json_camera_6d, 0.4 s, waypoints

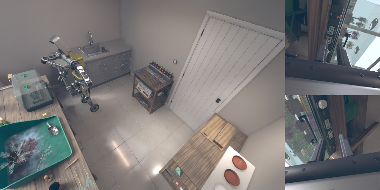R -1296 -239 1859, -60 80 5, 40 25 88, 35. L -1182 -101 1861, -85 42 -32, 0 -61 -79, 22. Base. Camera 1475, 11 -68 -73
{"right": {"position": [-1.296, -0.239, 1.859], "rotation": [-0.692, -0.546, 0.473, 0.405, 0.249, 0.880], "gripper": 0.035}, "left": {"position": [-1.182, -0.101, 1.861], "rotation": [0.524, 0.673, -0.522, -0.002, -0.611, -0.791], "gripper": 0.022}, "base": [0.000, 0.000, 0.000]}

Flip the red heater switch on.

{"right": {"position": [-1.297, -0.238, 1.858], "rotation": [-0.692, -0.546, 0.473, 0.405, 0.248, 0.880], "gripper": 0.035}, "left": {"position": [-1.183, -0.100, 1.861], "rotation": [0.524, 0.673, -0.522, -0.004, -0.611, -0.792], "gripper": 0.022}, "base": [-0.030, 0.000, 0.000]}
